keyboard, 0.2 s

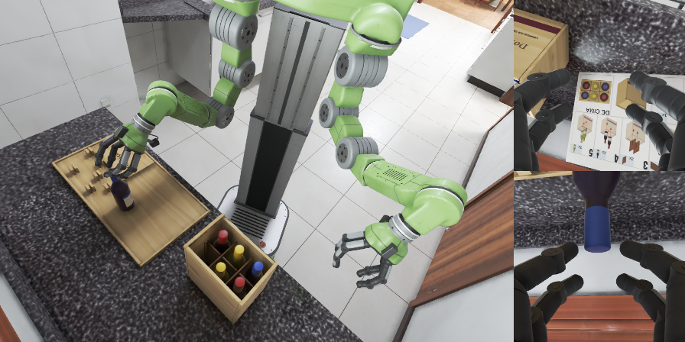R -324 656 494, -55 66 -52, 69 0 -72, 37, tips 18 -27 147, 18 27 146, -18 25 146, -18 -25 147. L 323 619 233, -41 88 -23, 82 24 -52, 54, tips 18 35 147, 18 -34 147, -18 -35 147, -18 36 147. Base. Camera 874, 12 77 63, 99 -15 0

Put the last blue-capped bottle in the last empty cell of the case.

R> f3 x1
